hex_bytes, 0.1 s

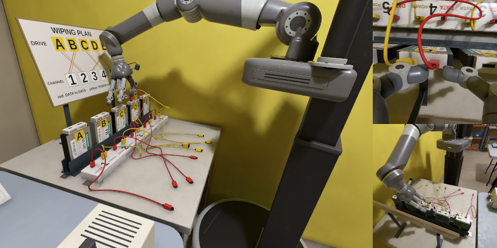R -275 265 936, 26 97 1, -28 8 -96, 15, tips 0 -20 157, 30 125 157, 0 18 160, -30 124 157. Base. Camera 454, 3 39 92, 100 -8 0

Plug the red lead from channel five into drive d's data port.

8137FD7B0800800800E24800800800800800800800800800800800800800800800
